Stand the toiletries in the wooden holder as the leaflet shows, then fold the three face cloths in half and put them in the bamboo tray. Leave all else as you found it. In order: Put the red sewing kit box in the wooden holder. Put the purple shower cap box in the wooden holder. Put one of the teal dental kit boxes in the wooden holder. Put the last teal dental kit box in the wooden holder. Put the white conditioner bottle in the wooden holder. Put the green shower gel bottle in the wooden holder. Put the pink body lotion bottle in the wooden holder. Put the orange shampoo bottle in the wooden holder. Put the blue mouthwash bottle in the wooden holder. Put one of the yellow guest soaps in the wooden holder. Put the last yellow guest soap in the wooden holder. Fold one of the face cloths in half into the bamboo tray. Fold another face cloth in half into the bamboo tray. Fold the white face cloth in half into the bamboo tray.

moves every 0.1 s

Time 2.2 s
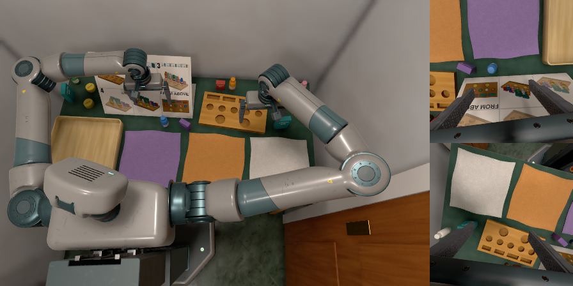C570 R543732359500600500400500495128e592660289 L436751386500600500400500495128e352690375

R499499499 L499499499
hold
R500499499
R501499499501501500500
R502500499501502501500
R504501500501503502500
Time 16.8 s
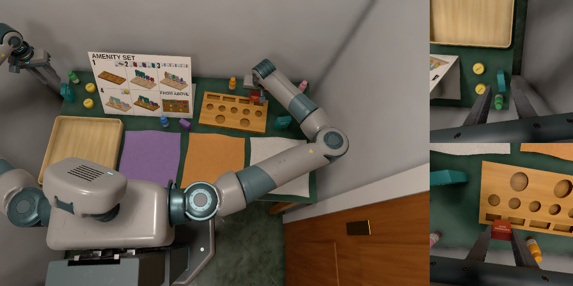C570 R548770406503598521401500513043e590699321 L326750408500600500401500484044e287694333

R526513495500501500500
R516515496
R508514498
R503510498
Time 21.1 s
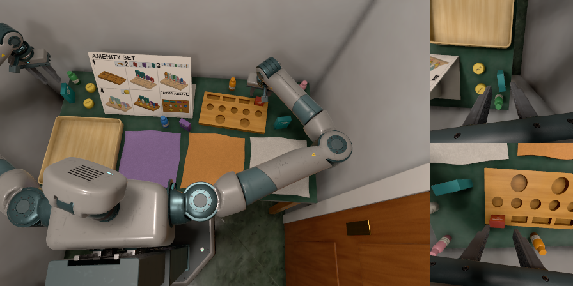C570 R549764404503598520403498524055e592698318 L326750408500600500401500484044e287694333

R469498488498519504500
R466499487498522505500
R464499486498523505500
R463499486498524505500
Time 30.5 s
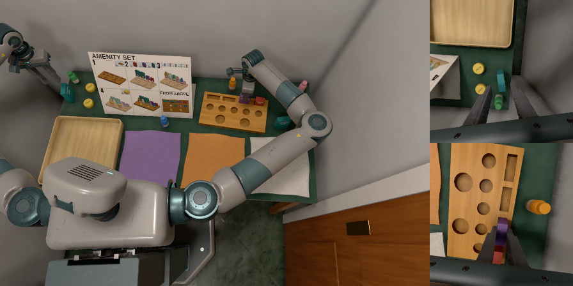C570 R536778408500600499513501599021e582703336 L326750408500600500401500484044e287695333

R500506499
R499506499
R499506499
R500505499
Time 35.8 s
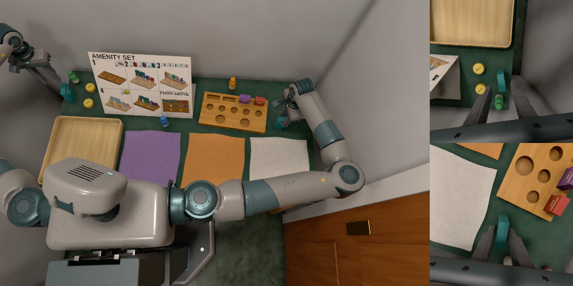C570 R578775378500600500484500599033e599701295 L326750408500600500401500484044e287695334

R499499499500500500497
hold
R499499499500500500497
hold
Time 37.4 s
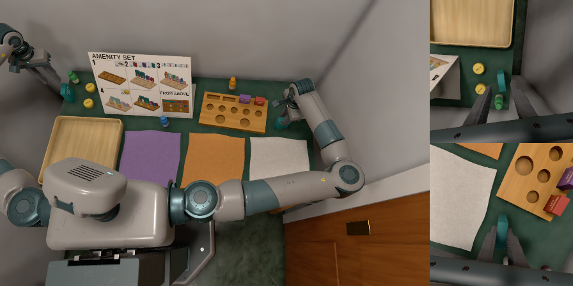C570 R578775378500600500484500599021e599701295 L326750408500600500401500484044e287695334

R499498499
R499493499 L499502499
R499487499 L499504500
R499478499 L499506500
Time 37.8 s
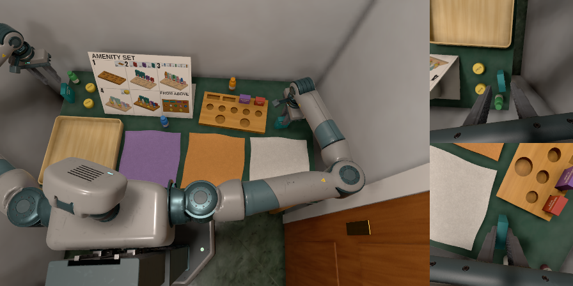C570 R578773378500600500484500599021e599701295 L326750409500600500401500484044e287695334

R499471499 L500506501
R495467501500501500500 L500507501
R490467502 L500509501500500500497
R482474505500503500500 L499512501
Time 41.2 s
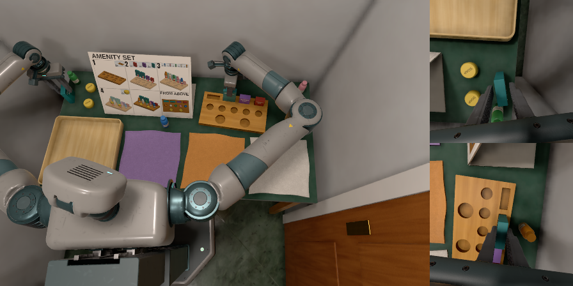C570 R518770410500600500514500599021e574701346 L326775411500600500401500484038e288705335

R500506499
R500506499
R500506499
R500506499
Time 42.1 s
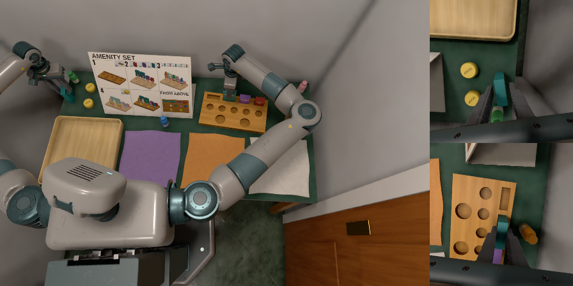C570 R518773411500600501514499599021e574702346 L326775411500600500401500484038e288705335

hold
hold
hold
R500499499500500500515 L500499499500500500497
hold
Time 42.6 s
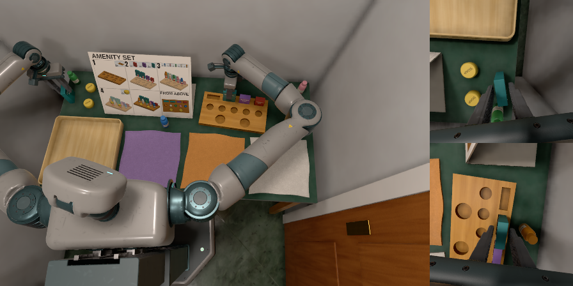C570 R518773411500600501514499599036e574702346 L326775411500600500401500484035e288705335

L500499499500500500497
hold
L500499499500500500497
hold
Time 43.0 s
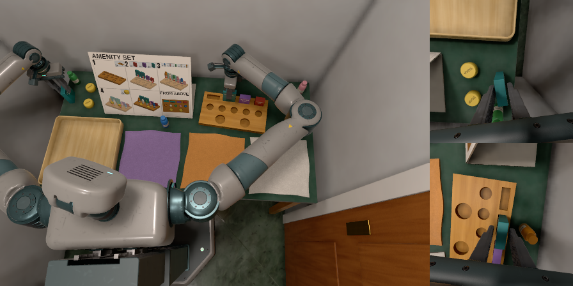C570 R518773411500600501514499599036e574702346 L326775411500600500401500484029e288705335

L500499499500500500497
hold
L500499499500500500497
hold
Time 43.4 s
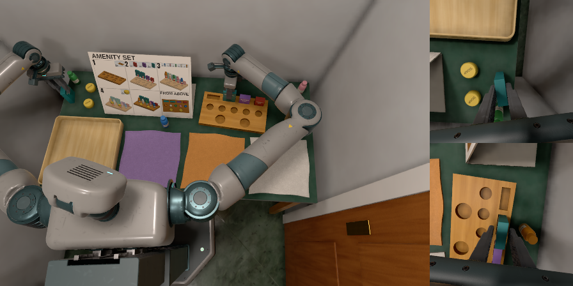C570 R518773411500600501514499599036e574702346 L326775411500600500401500484023e288705335

L500499499500500500497
hold
L500499499500500500497
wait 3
L500499499501500500497
hold
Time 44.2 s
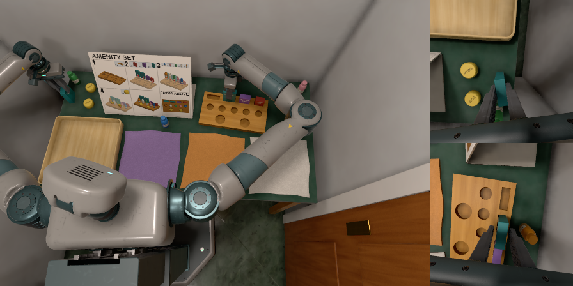C570 R518773411500600501514499599036e574702346 L326775411500600500401500484021e288705335

hold
L500499499500500500500
R501500499
hold
hold
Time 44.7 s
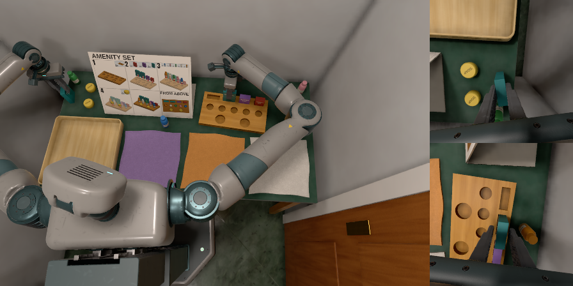C570 R518773411500600501514499599036e574702346 L326775411500600500401500484021e288705335

hold
R500493498 L501494499
R500487498500500500504 L501487499
R500477499 L501477499
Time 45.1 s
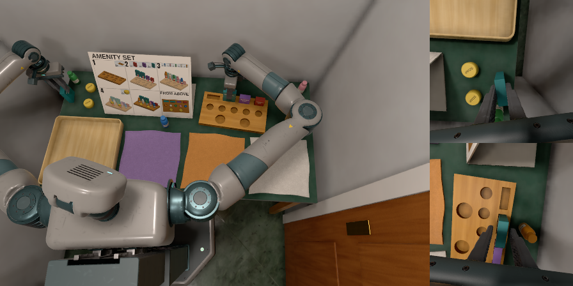C570 R518771410500600501514499599040e575702346 L326773411500600500401500484021e288705335

R500469499500500500503 L500469498
R500462499 L502462495500498500500
R500458499 L505460490500496500500
R500459499 L509463481500493500500
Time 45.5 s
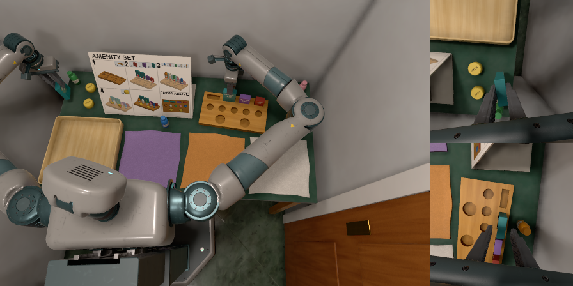C570 R518760410500600501514499599043e575698345 L327762410500600500402500482021e288701334

R500462499500500500503 L513469473500491500500
R500469499 L518475462500487500500
R500477499 L523480454500483500500
R500486499 L528483447499480500500
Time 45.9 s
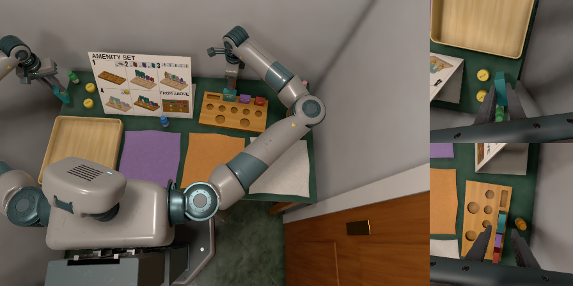C570 R518750410500600501514499599046e574694346 L333754398500600501405500467021e284698330

L530484444499478500500e490491484
Re498497502 L534485445499477500500
L536486449499477500500
L539488454499477499500
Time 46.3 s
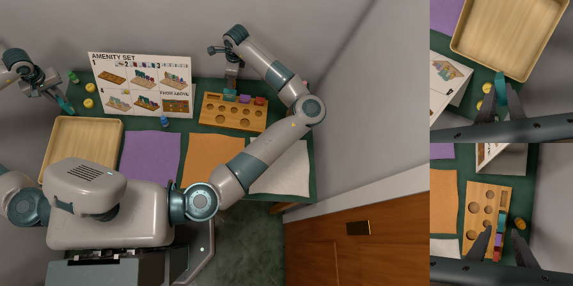C570 R518749410500600501514499599046e574693346 L344749382499600501416500445021e281694325

L541490459499476499500
L544492465500476499500
L546493470499476499500
L548494474499476499500
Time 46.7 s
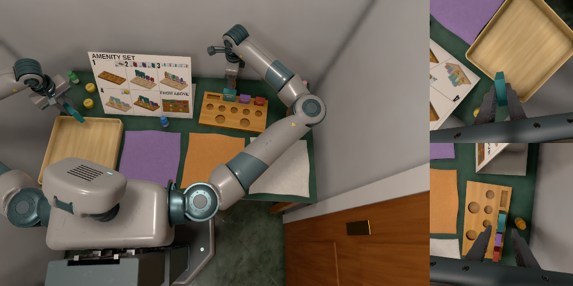C570 R518749410500600501514499599046e574692346 L357747371499600501434500425021e284692328

L549495478499476499500
L551496480500477500500
L551496482500477500500
L548497484500478499500
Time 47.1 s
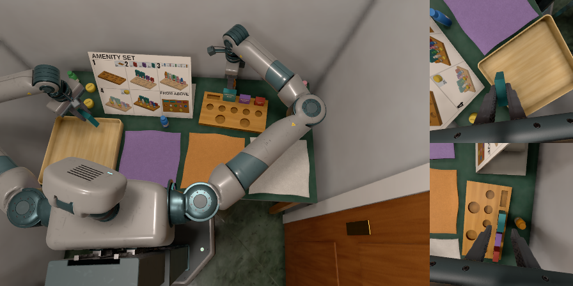C570 R518749410500600501514499599046e574692346 L373746365499600501455500411021e292689339

L544497485500479499500e532489531
L538497487500482499500e529488526
L532497488500485499500e526490522
L524498491500489499500
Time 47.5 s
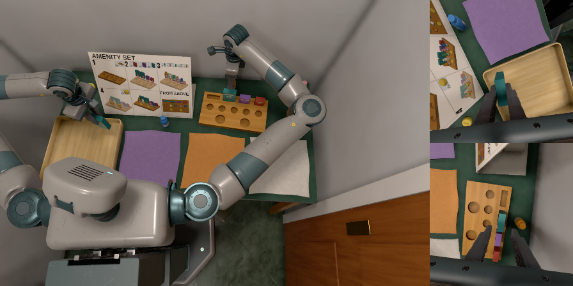C570 R518749410500600501514499599046e574692346 L386745362499600501473500404021e302686348

L517498494500492499500
L510499496
hold
hold
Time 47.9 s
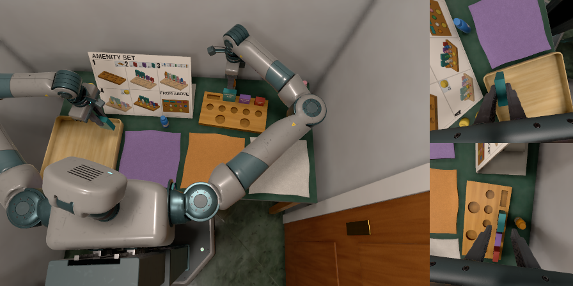C570 R518749410500600501514499599046e574692346 L389745361500600501479500402021e305685351

hold
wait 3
L498499499
hold
hold
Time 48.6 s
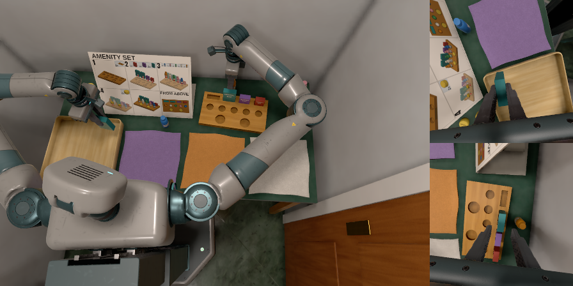C570 R518749410500600501514499599046e574692346 L389745361500600500479500402021e305685351

L499500499
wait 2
B500500496
B501500484
B503500468
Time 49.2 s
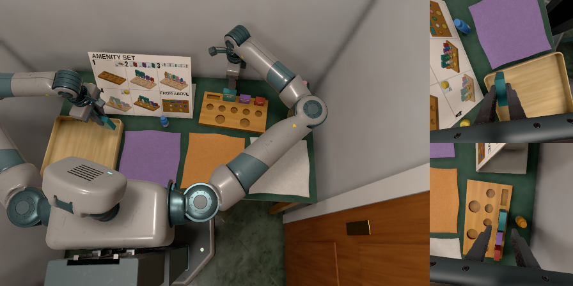C570 R520749409500600501516499599046e575692344 L390745362500600501477501403021e307685354

B505500452
B506500440
B506499433
B506499430
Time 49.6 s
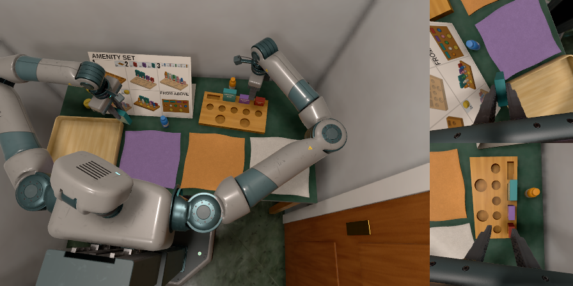C570 R545749395500600501532499595046e588692322 L409745370500600500461500408021e325685375

B506500432
B505500439
B504500451
B503500466
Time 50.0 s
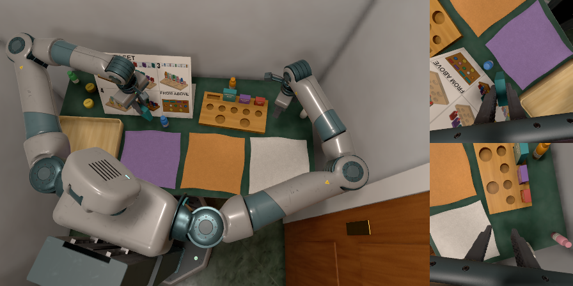C570 R568749375500600501548499588046e598692295 L430745374500600500445500416021e348685395

B502500483
hold
hold
hold
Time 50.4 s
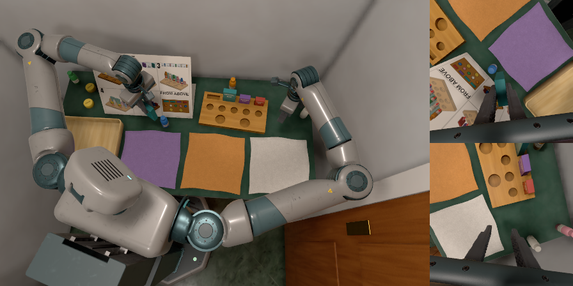C570 R571749372500600501551499586046e599692291 L433745375500600500443500418021e352685398

hold
hold
R501499500500502500500 L505500500500499500500
R502500502500504500500 L511501501500498500500
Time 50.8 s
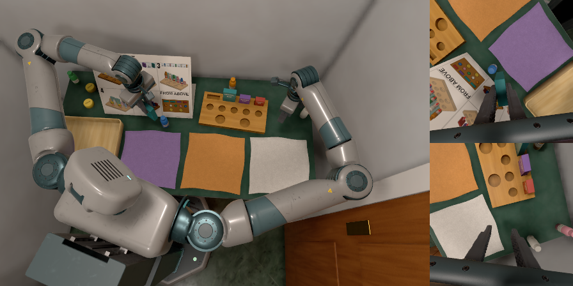C570 R571749372500600501551499586046e599692291 L433745375500600500443500418021e352685398

R505500504500508500500 L522502502500496500500
R508501506500511500500 L531503504500494500500
R512502508500515500500 L543504505500492500500
R515503509500518500500 L552505506500490500500
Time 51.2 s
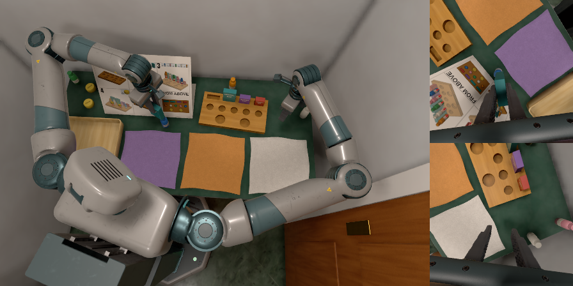C570 R574750374500600501560500580046e598693292 L442746376500600500448500415021e361685401

R517503511500520500500 L559506507500489500500
R518503512500522500500 L564507507500488499500e564500505
R519503513500523500500 L566507508501488499500
R519503513500524500500 L567507508501488499500
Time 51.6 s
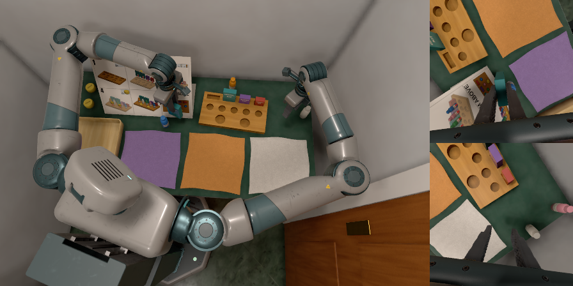C570 R580751378499600500577500564046e597693294 L462749379499600500459499409021e381685403

R519503513500524499500 L566507509501488499500
R518503513500524499503 L565508511500488499500
R518503513500523499500 L560509517501489499500
R518503513500523499500 L554510524501489499500
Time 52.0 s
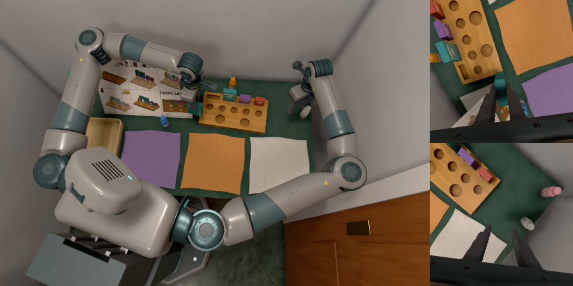C570 R586753382500600500591500541049e596694298 L483751383499600499471499404021e401687402

R518503513500523499500 L544512531501491499500
R518503513500523500500 L534512537501492498500
R518504512501520500500 L522513541501494498500
R518506511501518500500 L514513543501495498500
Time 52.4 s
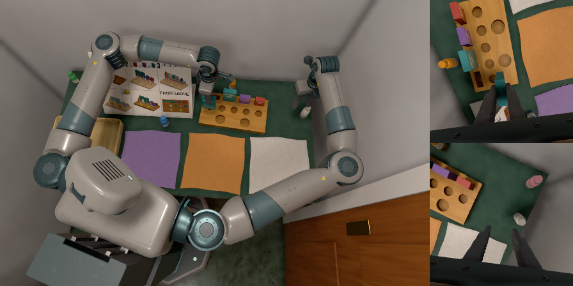C570 R592754387499600500598501517049e595694301 L496755394499600499481499402021e411690400

R520511510500514499500 L508513543501496499500
R523516510500512499500 L505512542501497499500
R526521509500509499500 L504514538501497499500
R526525509500507499500 L502517531
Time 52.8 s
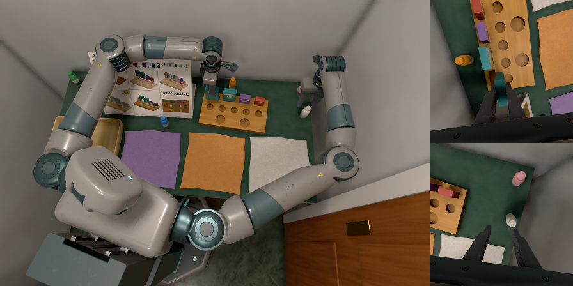C570 R600759390499600500600501503049e593696305 L498760407500600500485500401021e413693400

R521528507500505499500 L501519521
R516530505e494511511 L500519513
R509530503 L500517506
R504530501501501499500 L499515502
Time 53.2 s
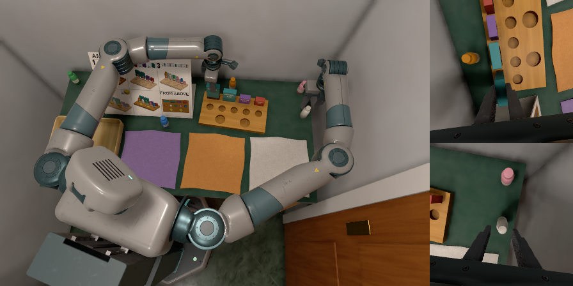C570 R606769392500600499600500499049e591700308 L499766413500600500486500401021e414697400

R501529500
R500527499 L498505499
R499523499 L499501499
R498518499
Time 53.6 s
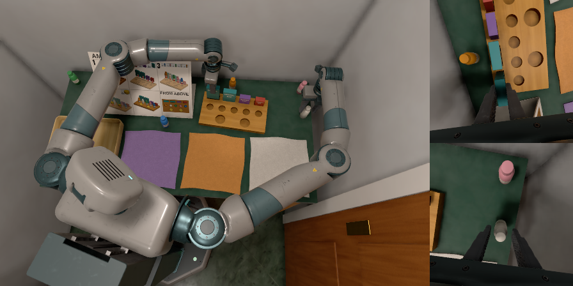C570 R607778392500600500600500498049e591704308 L499769413501600500486500401021e414698400

R498511499
hold
hold
hold
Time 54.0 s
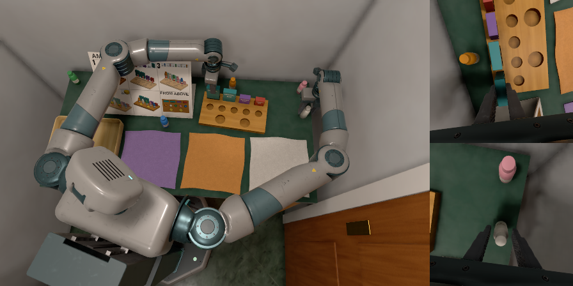C570 R606781392500600500600500498049e591706308 L499769413501600500486500401021e414698400

hold
hold
hold
R498497499
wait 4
L498499500500499500500
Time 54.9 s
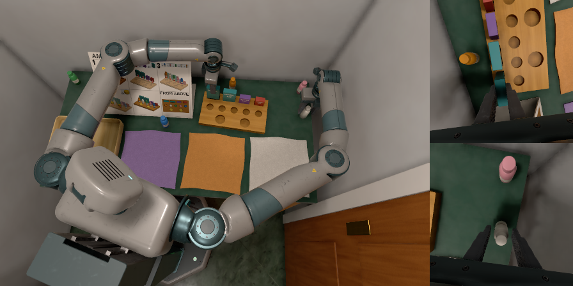C570 R606781392500600500600500498049e591705308 L499769413501600500486500401021e414698400

L498500500
L498502500
L498504499
L499505499
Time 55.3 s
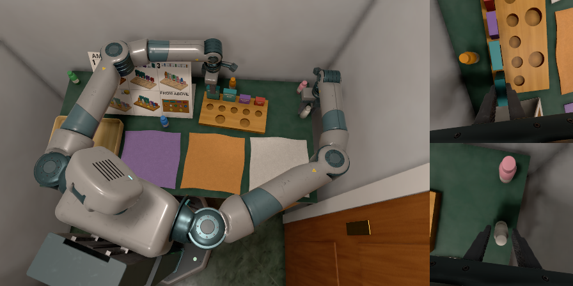C570 R606781392500600500600500498049e591705308 L499770413501600500486500401021e414699400

L499505499
L499506499
L499506499
L499506499
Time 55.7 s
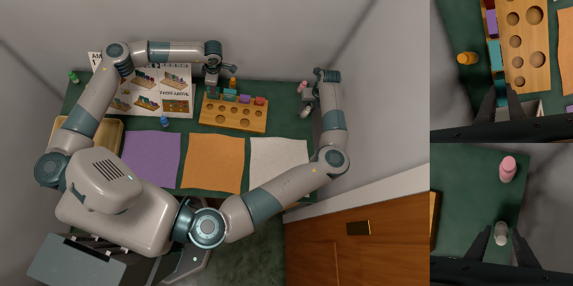C570 R606781392500600500600500498049e591705308 L499772413500600500486500401021e414700400

L499506499
L499504499
hold
L499499499
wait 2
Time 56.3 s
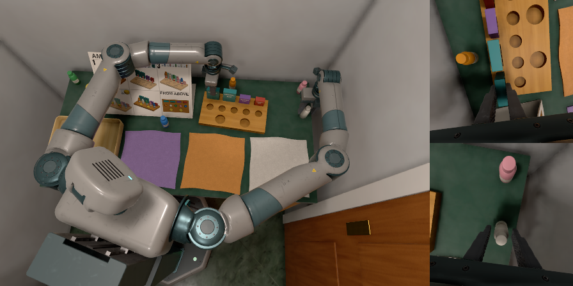C570 R606781392500600500600500498049e591706308 L499773413500600500486500401021e414701400

hold
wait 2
R499498499500500500497 L499499499499500500515
hold
R499498499500500500497
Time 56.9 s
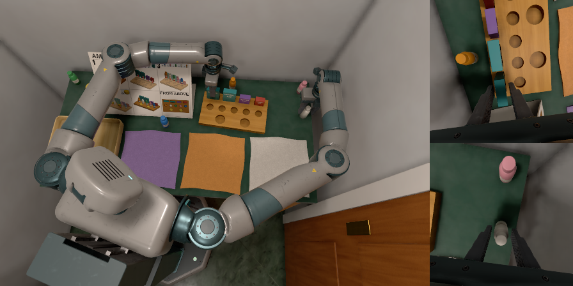C570 R606781392500600500600500498046e591706308 L499773413500600500486500401036e414701400

hold
R498498499500500500497
hold
R498499499500500500497
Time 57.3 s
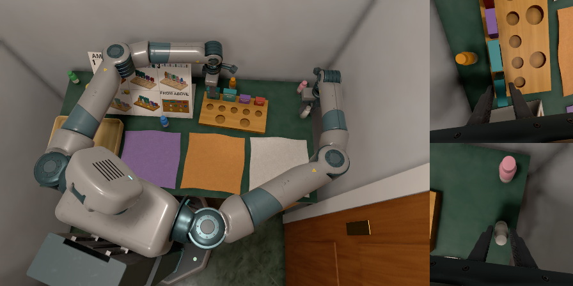C570 R606781392500600500600500498040e591705308 L499773413500600499486499401036e414701400

hold
R499499500500500500497
hold
R499498499500500499497
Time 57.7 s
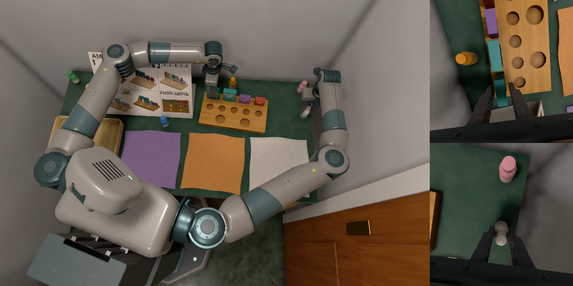C570 R606781392500600500600500498034e591706308 L499773413500600499486499401036e414701400

hold
R499498499500500500497
hold
hold
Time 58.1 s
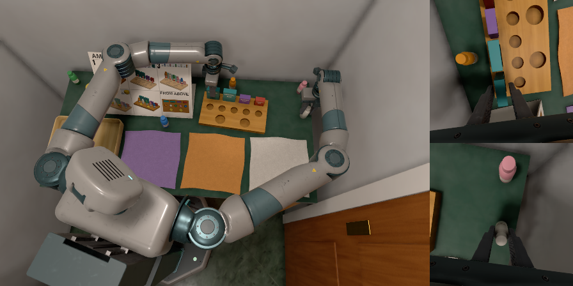C570 R606781392500600500600500498031e591705308 L499773413500600499486499401036e414701400

hold
R498499499500500499497
hold
hold
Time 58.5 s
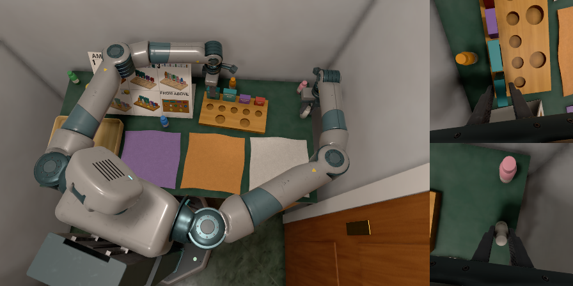C570 R606781392501600500600499498031e591705308 L499773413500600499486499401036e414701400

hold
hold
R497493499 L498493499501500500500
R495486499501500501500 L498485499
R492475499 L498474499
